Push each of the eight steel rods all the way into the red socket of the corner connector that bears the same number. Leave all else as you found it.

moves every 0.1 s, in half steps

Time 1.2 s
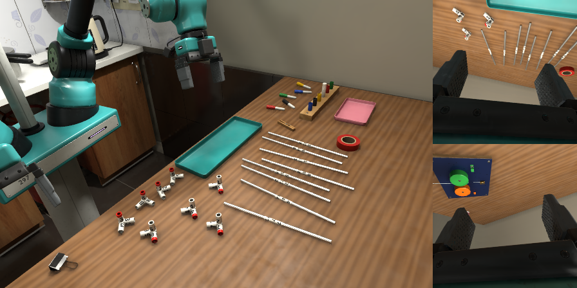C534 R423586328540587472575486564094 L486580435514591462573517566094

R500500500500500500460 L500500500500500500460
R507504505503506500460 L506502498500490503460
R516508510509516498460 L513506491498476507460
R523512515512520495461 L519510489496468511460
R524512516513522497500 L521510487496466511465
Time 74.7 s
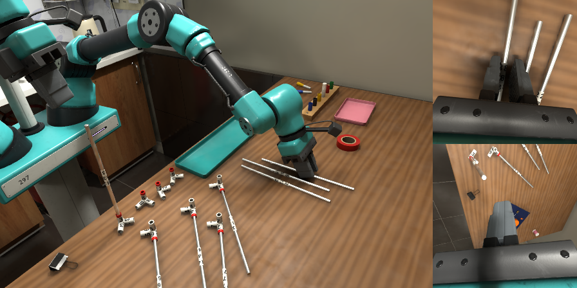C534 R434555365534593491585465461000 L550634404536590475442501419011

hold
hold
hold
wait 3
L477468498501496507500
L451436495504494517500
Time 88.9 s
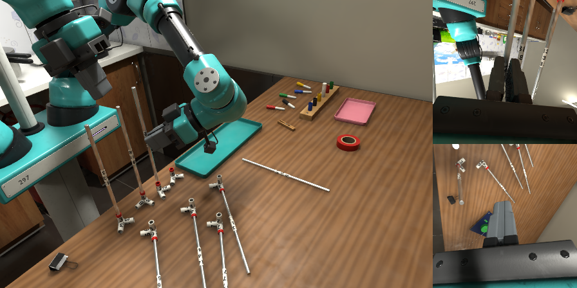C534 R449555370535593493592465486000 L454597397410543492509500400007

R506506535502500509500 L500502500
R511512569504500517500 L500506500
R515516582505500522500 L500508500
R512516579505500522500 L500506500
R513518581505498522500 L500506500
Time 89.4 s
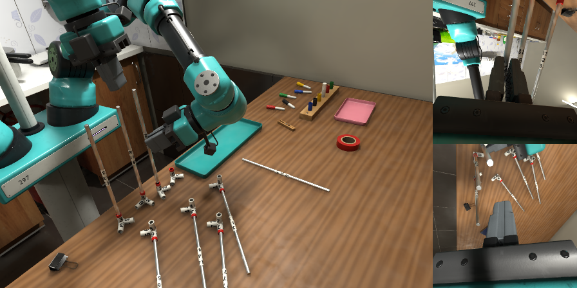C534 R451558386521598496596479485000 L454598397410543492508500400007

R514520575505498522500 L500508500
R509532550505500515500 L500508500
R504538523 L500508500
R500526506501500502500
hold
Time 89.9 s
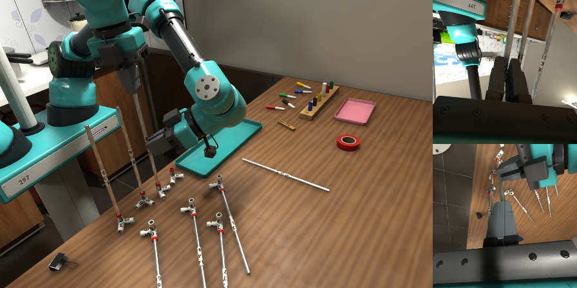C534 R453565398510599499598490485000 L454600397410543492509500400007

hold
hold
R500508500 L501504502
R500516500 L501508502
R500520500 L502510499
R500518500 L500512500
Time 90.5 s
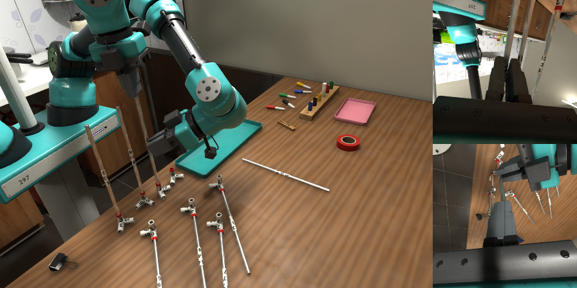C534 R453567398510599499598490485000 L454602397410543492508499400007

R500518500 L500510500
R500518500 L500508500
R500522500 L500508500
R500524500 L500508500
hold
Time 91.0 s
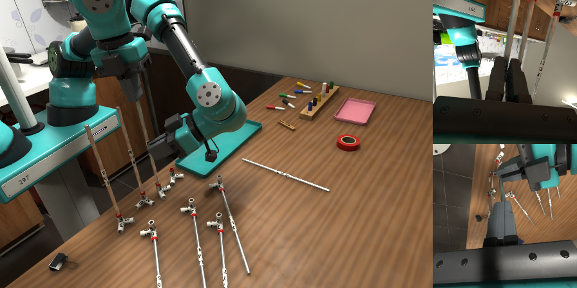C534 R453570398511599499598489485000 L454604397410543492509499400007

hold
R500486500
R500460500 L500500500500500500517
R500462500
hold
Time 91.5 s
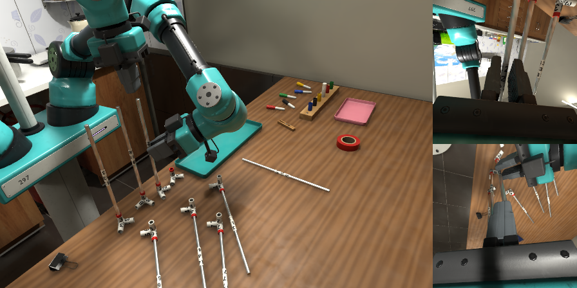C534 R453564398510599499598490485000 L454604397410543492509499400019

R500498500
hold
hold
hold
R486492486502514493500 L531498502
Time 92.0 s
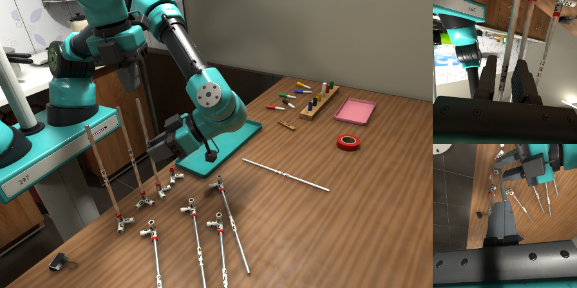C534 R453564397511599499598489483000 L455604397410543492508499400024

R472482474505528485500 L559496505500502497516
R464476467506534482500 L565504508495506485500
R466478469506534482500 L555512509492510472500
R463478469507534484500 L552516511491512465500
R463478469507534484500 L552516511490514464500
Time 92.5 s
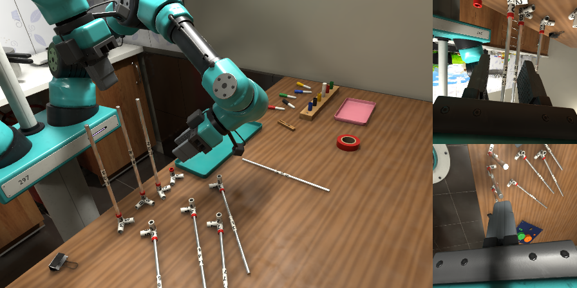C534 R443558389527596499585476453000 L471606400420560496500493400040

R466478469506534482500 L552514511490514464500
R470480471506530482500 L550514510490512464500
R479486481504520489500 L553514510490512464500
L553514510490514464500
L554516511490514464500
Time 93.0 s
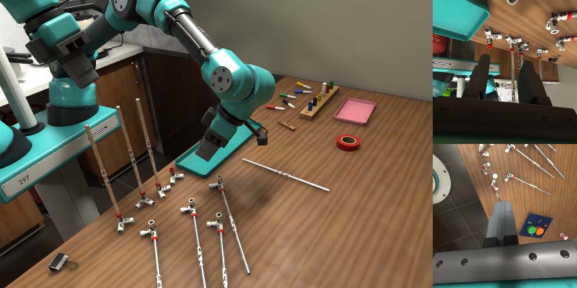C534 R438554384536593496572470438000 L485610402443582498484486402040

L553514510490514464500
L553512510490514464500
L555512509490512464500
L555512509490512464500
L553512510490514464500
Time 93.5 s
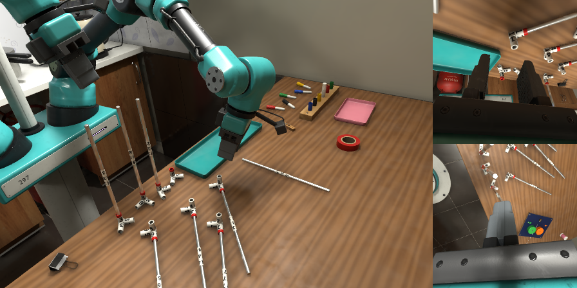C534 R438555384535593496572470438000 L500613405472596495468485406040

L553510510490514464500
L555512509489512462500
L553512507489512462500
L553512507490514464500
L553514507490514464500
